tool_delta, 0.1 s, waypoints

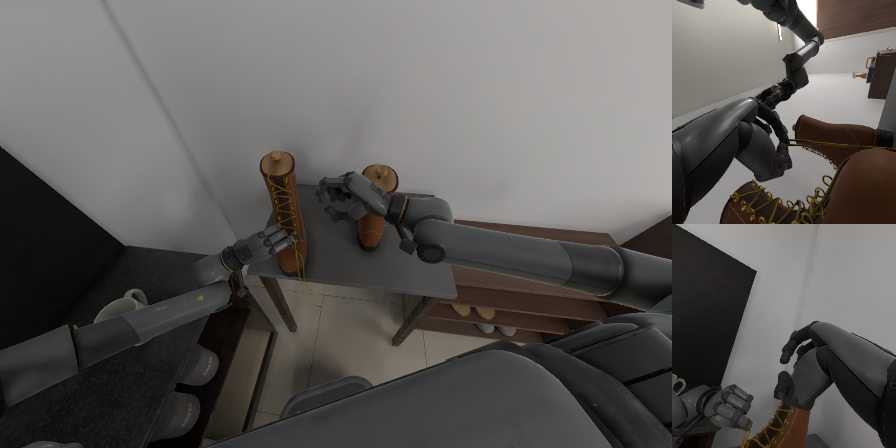R -28 335 337, -86 50 9, -41 -79 46, 3, tips 17 32 107, 25 60 109, 6 44 75, -13 40 67. L -122 471 363, 67 16 72, -56 75 35, 0, tips 17 -39 108, 24 -50 109, 6 -45 65, -13 -42 58. Base. Camera 630, 0 76 65, 100 0 0

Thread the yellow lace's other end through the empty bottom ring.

R488489509499491500501t500501500i500499500m500500500r500500500 L501504497488487480500t501497499i500504498m500500500r500501500 B500500500
